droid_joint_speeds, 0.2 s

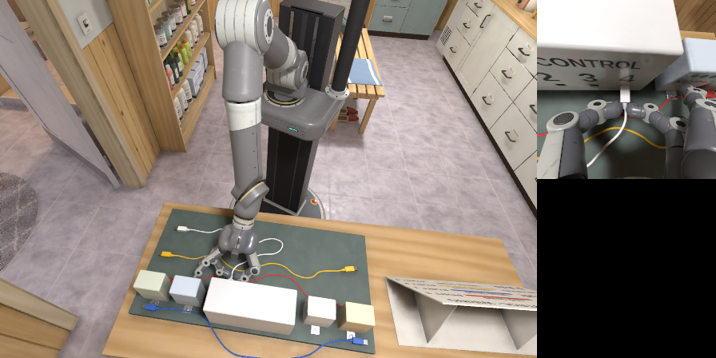R joints -6 46 10 122 25 -30 71, 634 139 54, 59 10 -80, 30 -95 10, 5, tips 0 -19 159, 30 95 176, 0 9 159, -30 102 174. Torso joints 844. Base. Camera 850 355 886, -56 -28 -78, -49 87 4

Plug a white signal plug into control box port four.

[0.04, -0.01, 0.03, 0.09, -0.01, -0.09, 0.04, 1.00, 0.000, 0.000, 0.000, 0.000, 0.000, 0.000, 0.000, 0.000, 0.000, 0.000, 0.000, 0.000, 0.000, 0.000, 0.000, 0.00]
